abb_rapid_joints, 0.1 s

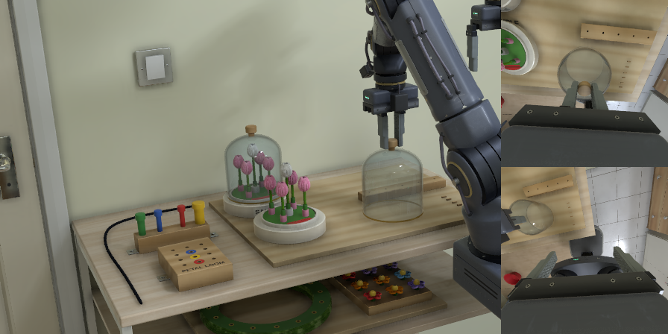R joints 92 -44 99 81 24 93 10, 377 -7 342, 0 0 -100, 0 -100 0, 110. L joints 1 20 11 101 -26 65 28, 441 212 181, 0 0 -100, 12 -99 0, 25. Torso joints 538. Base. Camera -1097 894 673, 93 -22 -30, -25 -97 -7
T_ROB_R: MoveAbsJ [92.1,-44.2,99.5,81.3,23.7,93.3,10.3], vmax, fine, tool0;
T_ROB_R: g_MoveTo 110.0;
T_ROB_L: MoveAbsJ [1.5,20.0,10.9,100.9,-26.0,65.3,27.9], vmax, fine, tool0;
T_ROB_L: g_MoveTo 24.9;
Set_torso [537.9];
Set_base [0.0,0.0,0.0];

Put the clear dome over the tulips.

T_ROB_L: MoveAbsJ [0.7,17.1,11.6,96.5,-24.3,72.2,25.8], vmax, fine, tool0;
T_ROB_L: g_MoveTo 0.2;
Set_base [-0.2,0.1,0.0];
